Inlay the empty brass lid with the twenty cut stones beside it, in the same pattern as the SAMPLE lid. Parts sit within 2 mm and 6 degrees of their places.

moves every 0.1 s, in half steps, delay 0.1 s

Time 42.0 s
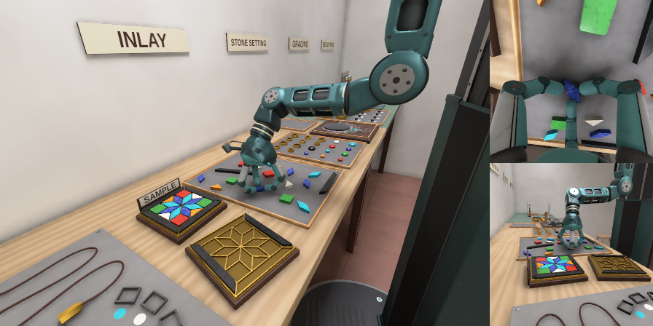C524 R507585392500600500577500563027t500478637i519511636m481511636e573512367

Rt500504500i496498500m504498500
Rt500504500i496498500m504497500
Rt500500499i499499499m502499499
Rt500502497i495497496m505497496
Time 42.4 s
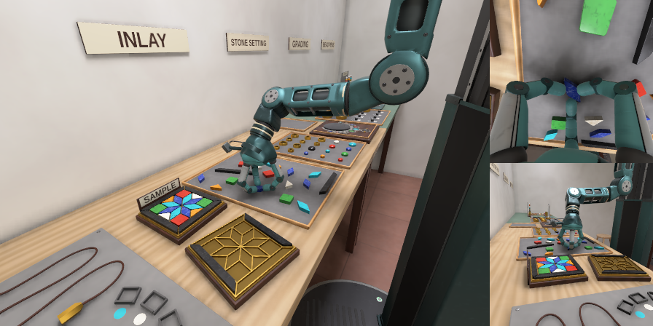C524 R507585392500600500577500563021t500481638i516509637m484509637e573512367

Rt500505496i492495494m508496494
Rt500505496i491495494m509495494
hold
Rt500502499i493496496m506497496
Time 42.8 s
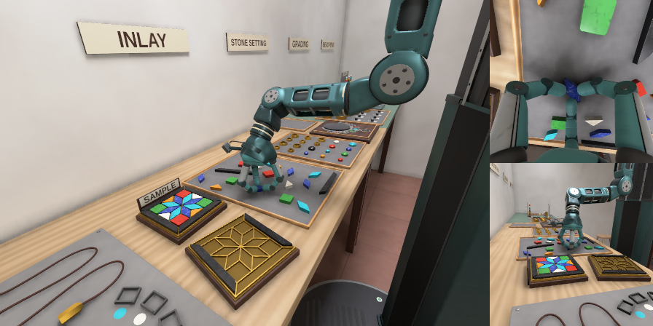C524 R507585392500600500577500563020t500482636i517510637m485509637e573512367

R500498500
hold
R500494500i492496495
R500488500m506497496
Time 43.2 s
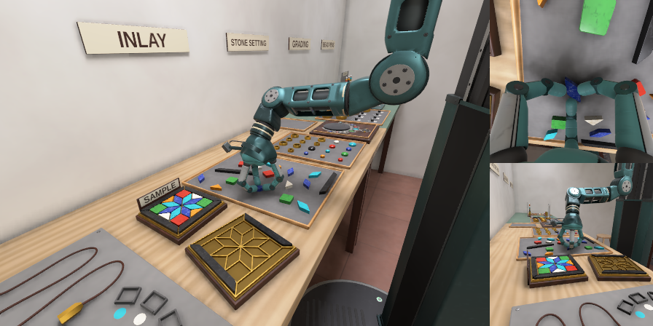C524 R507585392500600500577500563020t500482636i517510637m485509637e573512367

R496484496m506497496
R491482489m506497496
R479480474500498500500m506498496
R468476459502496498500m506498496
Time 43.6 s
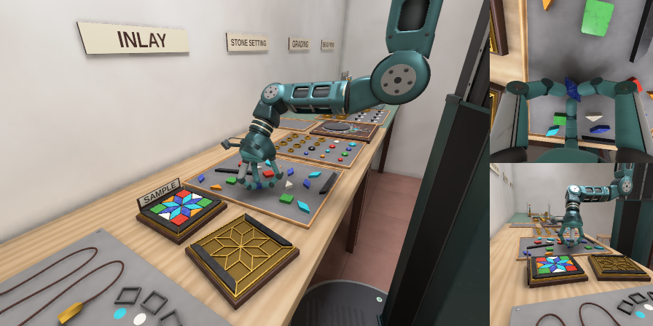C524 R506582391500600500577500563020t500482636i517510637m485509637e574512367

R456476440502494496500
R451478426502494496500m506498495
R452484414500492496500m506498495
R455490406500492496500i491495494m507498495
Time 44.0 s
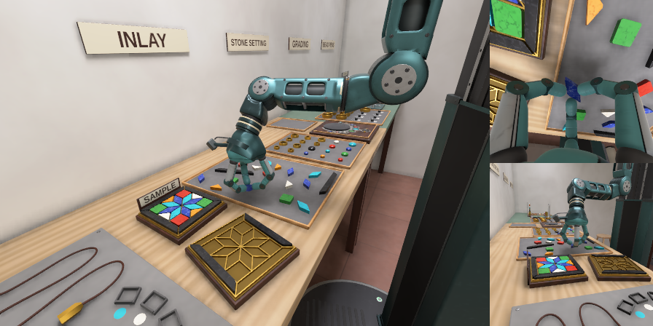C524 R498577380503600502575497566020t500482636i517510637m485509637e571512368

R462496399500492496500t500502499m508497495
R468500397500492498500t500503499i490494493m508497495
R476502396500494498500t500503498i489494492m509497494
R482504395500494496500m509497494
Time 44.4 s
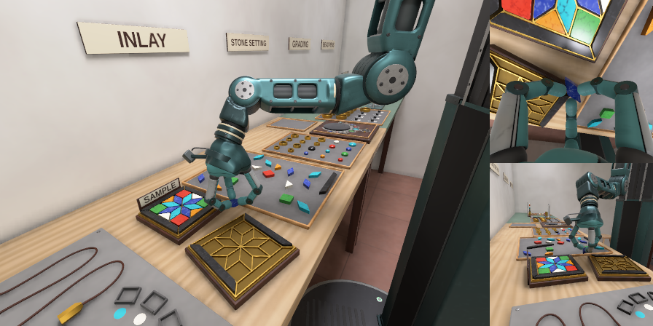C524 R490576360506600503571494570020t500482636i517510637m485509636e565511369

R491506398500494496500t500503498m509497494
R495508406500494496500m509497495
R501506428500494498500m509497495
R501504450m509497495
